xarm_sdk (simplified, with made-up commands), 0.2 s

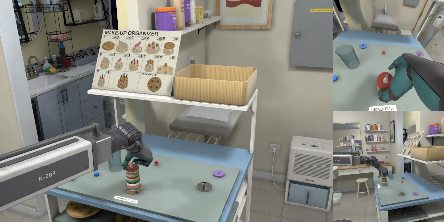R 671 -61 130, 3 46 -89, 94 -32 -14, 37, tips 15 7 122, 15 86 123, 7 34 79, -8 30 73, -18 31 65. Base. Camera -277 -718 775, 83 44 -35, 46 -89 -4
arm.set_servo_cartesian([671.1, -60.5, 129.8, -171.1, -26.1, 67.3])
arm.set_gripper_position(342)
arm.move_thumb(14.9, 7.4, 122.1)
arm.move_index(15.0, 85.7, 122.7)
arm.move_middle(6.6, 34.0, 79.3)
arm.move_ring(-8.3, 29.6, 73.4)
arm.move_little(-17.5, 30.9, 64.8)
base.move(0.0, 0.0, 0.0)

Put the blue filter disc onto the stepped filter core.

arm.set_servo_cartesian([677.0, -57.8, 132.4, -171.1, -26.1, 67.3])
arm.set_gripper_position(345)
arm.move_thumb(15.2, 8.2, 122.1)
arm.move_index(15.0, 86.3, 122.3)
arm.move_middle(6.1, 35.5, 84.3)
arm.move_ring(-8.3, 30.6, 76.2)
arm.move_little(-17.4, 31.5, 67.0)
